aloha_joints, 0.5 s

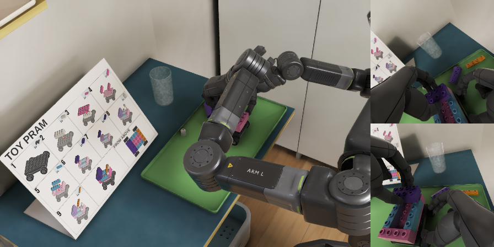R joints 25 38 -26 114 54 -57 60, 477 -103 40, -3 77 -64, 99 -5 -10, 45, tips 16 16 124, 24 76 125, 6 76 125, -10 40 66, -21 39 59. L joints 80 7 -74 96 39 -101 81, 502 -51 109, 1 0 -100, -100 -9 0, 26, tips 15 -25 124, 24 -67 125, 7 -67 125, -10 -43 56, -22 -41 51. Torso joints 265. Base. Camera -26 767 1034, 44 -54 -71, -82 -57 -8
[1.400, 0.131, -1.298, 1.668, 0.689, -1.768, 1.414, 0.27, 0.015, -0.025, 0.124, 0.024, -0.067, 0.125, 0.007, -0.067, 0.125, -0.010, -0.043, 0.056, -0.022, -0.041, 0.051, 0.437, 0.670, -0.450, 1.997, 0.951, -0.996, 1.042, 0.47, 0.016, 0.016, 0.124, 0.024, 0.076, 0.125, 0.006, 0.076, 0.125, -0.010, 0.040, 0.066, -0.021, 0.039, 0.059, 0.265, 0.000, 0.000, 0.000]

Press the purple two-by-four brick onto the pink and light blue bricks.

[1.391, 0.140, -1.295, 1.672, 0.690, -1.761, 1.411, 0.12, 0.018, -0.045, 0.118, 0.023, -0.056, 0.122, 0.006, -0.057, 0.121, -0.010, -0.043, 0.056, -0.022, -0.042, 0.051, 0.434, 0.671, -0.454, 1.993, 0.950, -0.996, 1.034, 0.47, 0.009, 0.016, 0.124, 0.023, 0.077, 0.125, 0.006, 0.076, 0.125, -0.010, 0.040, 0.066, -0.021, 0.039, 0.059, 0.264, 0.000, 0.000, 0.000]
